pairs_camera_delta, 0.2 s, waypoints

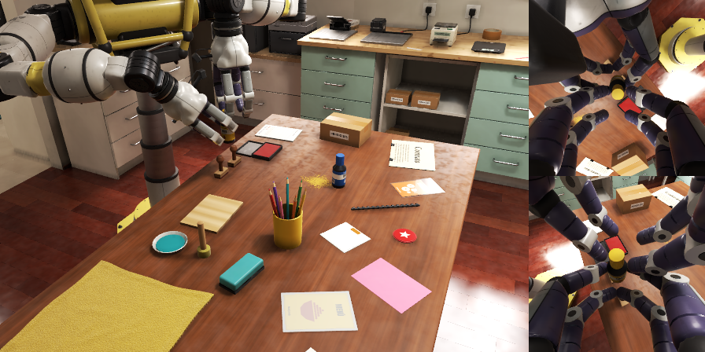R -142 -144 1440, 55 41 73, 62 37 -69, 34, tips 29 -29 235, 29 31 235, -29 10 229, -29 -12 229. L -96 -214 1427, 4 87 50, -32 -46 83, 36, tips 30 31 235, 29 -31 235, -29 -31 234, -29 30 234. Camera 739, -3 -87 -50

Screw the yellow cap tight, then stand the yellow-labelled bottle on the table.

R: position x=+0 y=+0 z=+0 grip=-15 thumb thumb_x=+0 thumb_y=+18 thumb_z=-7 index index_x=+2 index_y=-26 index_z=-9 middle middle_x=+0 middle_y=-4 middle_z=-2 ring ring_x=+0 ring_y=+4 ring_z=-2 | L: position x=-5 y=-5 z=+8 rotation rx=-0.5 ry=-19.1 rz=-10.4 thumb thumb_x=+0 thumb_y=+0 thumb_z=+0 index index_x=+0 index_y=+0 index_z=+0 middle middle_x=+0 middle_y=+1 middle_z=+0 ring ring_x=+0 ring_y=-1 ring_z=+0
